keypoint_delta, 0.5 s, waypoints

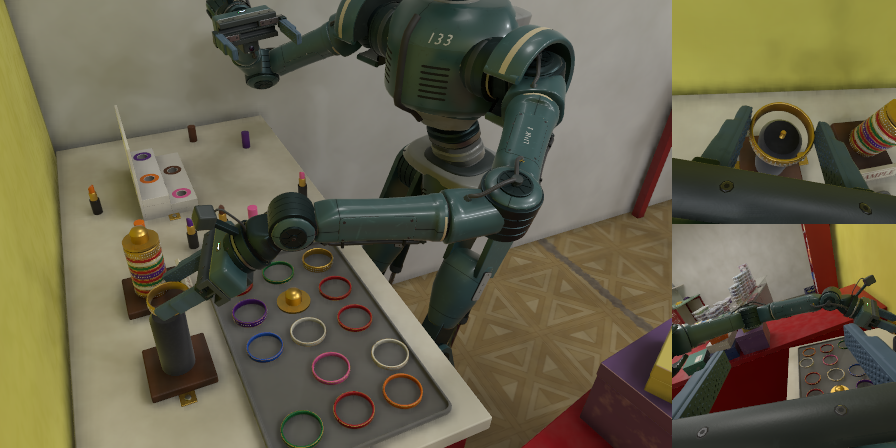R -124 321 982, 47 7 -88, -88 8 -47, 110. L -231 537 574, -84 54 -8, -9 0 100, 60. Base. Camera 703, 0 59 81, 100 0 0

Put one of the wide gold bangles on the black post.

R500500500 L488500504500501492502501502
